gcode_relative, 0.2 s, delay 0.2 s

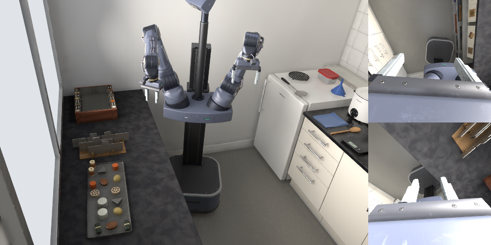R 408 -276 365, -1 1 -100, -37 -93 0, 47. L 428 209 517, 0 0 -100, 0 -100 0, 110. Base. Camera 1940 -110 1248, -83 1 -56, -2 100 5

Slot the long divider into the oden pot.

T1 G91 G1 X-5.1 Y-48.2 Z-31.9 A0.3 B0.1 C-7.6 S13.1
